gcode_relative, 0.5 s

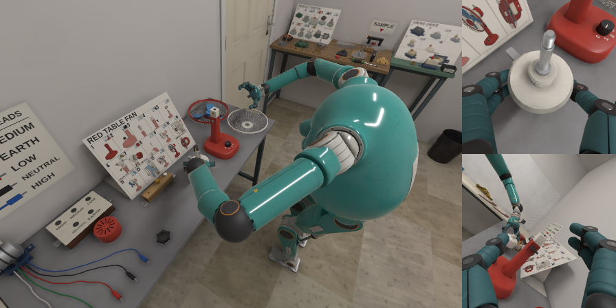R 502 -130 224, -1 96 28, 64 -21 74, 89, tips 0 -54 146, 12 53 147, -12 53 147. L 526 254 64, 42 -56 -71, -79 -61 0, 75, tips 0 48 146, 12 -44 146, -12 -44 146. Base. Camera 88 746 796, 34 -61 -71, -86 -51 2

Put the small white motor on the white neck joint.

T1 G91 G1 X0.0 Y0.0 Z0.0 A0.0 B0.0 C0.0 S90.0
T2 G91 G1 X-0.5 Y0.2 Z30.6 A0.0 B0.0 C0.0 S59.2
T2 M100 (thumb) 0.0 -5.2 -2.5
T2 M100 (index) 0.0 5.2 -1.1
T2 M100 (middle) 0.0 5.6 -1.2
